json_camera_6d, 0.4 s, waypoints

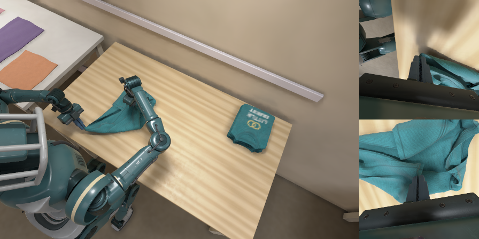R -255 -89 1114, -20 37 91, 51 -75 42, 2. L -520 39 1080, 28 70 66, 50 -69 52, 3. Base. Camera 1844, 3 -46 -89
{"right": {"position": [-0.255, -0.089, 1.114], "rotation": [-0.833, -0.551, 0.036, 0.513, -0.749, 0.419], "gripper": 0.002}, "left": {"position": [-0.520, 0.039, 1.080], "rotation": [-0.819, -0.183, 0.543, 0.501, -0.689, 0.524], "gripper": 0.003}, "base": [0.000, 0.000, 0.000]}

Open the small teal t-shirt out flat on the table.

{"right": {"position": [-0.208, -0.029, 0.983], "rotation": [-0.682, -0.648, -0.338, 0.511, -0.753, 0.413], "gripper": 0.000}, "left": {"position": [-0.492, -0.065, 1.003], "rotation": [-0.765, -0.200, 0.612, 0.513, -0.764, 0.392], "gripper": 0.006}, "base": [0.000, 0.000, 0.000]}
